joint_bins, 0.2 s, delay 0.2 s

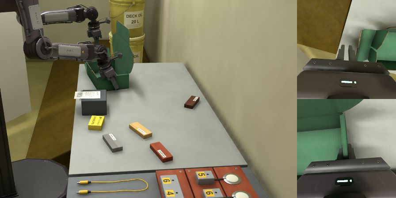R joints 0 14 -29 83 5 -58 34, 485 -151 21, 40 -5 -91, -13 -99 0, 9. L joints 12 1 4 81 -21 -85 10, 538 227 108, 14 -2 -99, -13 -99 0, 12. Torso joints 904. Base. Camera -217 -1753 776, 44 79 -43, 88 -48 3

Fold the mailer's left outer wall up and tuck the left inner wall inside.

128 128 128 128 128 128 128 12 123 125 116 143 133 123 136 147 128 128 128 128
